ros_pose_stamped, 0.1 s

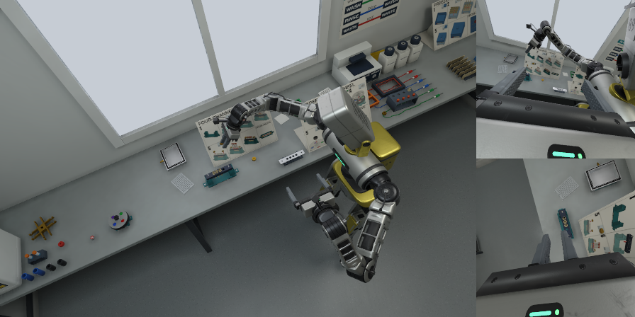R 512 -371 351, 51 -4 -86, -8 -100 0, 23. L 346 98 559, -5 -97 -25, -100 5 3, 110. Base. Camera 647 575 1629, -10 -54 -83, -90 40 -15
right_pose: {position: {x: 0.5124, y: -0.3707, z: 0.3509}, orientation: {x: 0.963, y: -0.041, z: 0.268, w: 0.011}}
right_gripper: {position: 0.0226}
left_pose: {position: {x: 0.3460, y: 0.0977, z: 0.5588}, orientation: {x: 0.552, y: -0.565, z: 0.415, w: 0.451}}
left_gripper: {position: 0.1100}
base: {forward: 0.0000, left: 0.0000, turn_left: 0.000}

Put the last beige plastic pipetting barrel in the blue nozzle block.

right_pose: {position: {x: 0.5115, y: -0.3712, z: 0.3514}, orientation: {x: 0.962, y: -0.043, z: 0.268, w: 0.012}}
left_pose: {position: {x: 0.3457, y: 0.0974, z: 0.5589}, orientation: {x: 0.552, y: -0.565, z: 0.415, w: 0.451}}
base: {forward: -0.0082, left: 0.0000, turn_left: -0.064}
